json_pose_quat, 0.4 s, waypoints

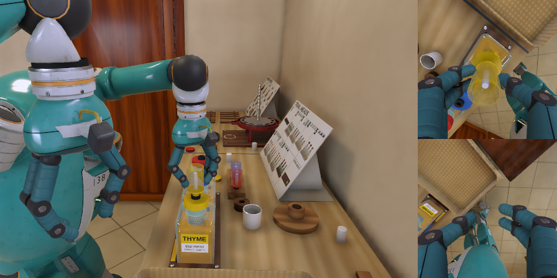R 303 -430 338, 1 -1 -100, -64 -77 0, 32, tips 0 -25 145, 12 24 146, -12 24 146. L 409 -134 236, 2 2 -100, -84 -54 -3, 32, tips 0 24 145, 12 -25 146, -12 -25 146. Base. Camera 461 -728 544, -3 94 -34, 100 3 0
{"right": {"position": [0.303, -0.430, 0.338], "rotation": [0.003, 0.940, -0.343, 0.004], "gripper": 0.032, "thumb": [0.000, -0.025, 0.145], "index": [0.012, 0.024, 0.146], "middle": [-0.012, 0.024, 0.146]}, "left": {"position": [0.409, -0.134, 0.236], "rotation": [0.015, -0.878, 0.479, -0.006], "gripper": 0.032, "thumb": [0.000, 0.024, 0.145], "index": [0.012, -0.025, 0.146], "middle": [-0.012, -0.025, 0.146]}, "base": [0.000, 0.000, 0.000]}

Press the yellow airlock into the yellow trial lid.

{"right": {"position": [0.303, -0.430, 0.337], "thumb": [0.000, -0.024, 0.145], "middle": [-0.012, 0.024, 0.147]}, "left": {"position": [0.409, -0.134, 0.235], "rotation": [0.013, -0.878, 0.479, -0.006], "gripper": 0.054, "thumb": [0.000, 0.036, 0.145], "index": [0.012, -0.036, 0.146], "middle": [-0.012, -0.037, 0.146]}}
